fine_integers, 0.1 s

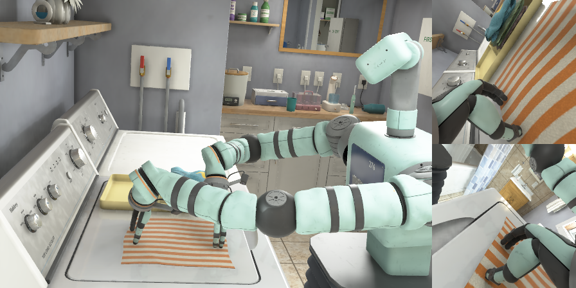R 431 -31 13, 0 1 -100, 5 100 1, 50, tips 13 8 105, 18 71 105, 3 71 105. L 634 -40 13, 19 -1 -98, -8 100 -3, 50, tips 12 -8 104, 18 -71 105, 3 -70 105. Base. Camera 578 1002 529, -11 -96 -26, -99 9 8
43138,-3100,1289,-836,-31388,-105,4987,1295,814,10455,1758,7062,10534,339,7060,10528,63352,-3985,1294,-1145,29462,-275,4981,1187,-804,10432,1762,-7055,10538,339,-7035,10544,0,0,0

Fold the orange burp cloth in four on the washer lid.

43175,-3102,1196,-841,-31382,-126,3862,1295,1716,10405,1757,6445,10485,338,6743,10478,63395,-3965,1171,-1146,29466,-300,3832,1287,-1758,10382,1762,-6448,10488,339,-6722,10494,-4,7,1
